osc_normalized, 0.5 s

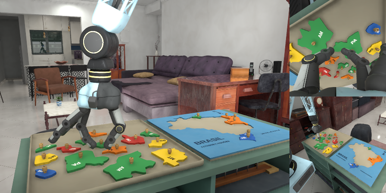R 648 230 77, 4 3 -100, 71 70 5, 20, tips 0 -23 176, 30 124 157, 0 21 178, -30 124 158. Base. Camera 102 550 326, 73 -66 -19, -67 -74 -1

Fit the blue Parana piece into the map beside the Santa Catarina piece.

[0.161, 0.446, -0.001, 0.000, -0.005, 0.579, 0.73, 0.000, 0.000, 0.000, 0.000, 0.000, 0.000, 0.000, 0.000, 0.000, 0.000, 0.000, 0.000, 0.000, 0.000, 0.000]
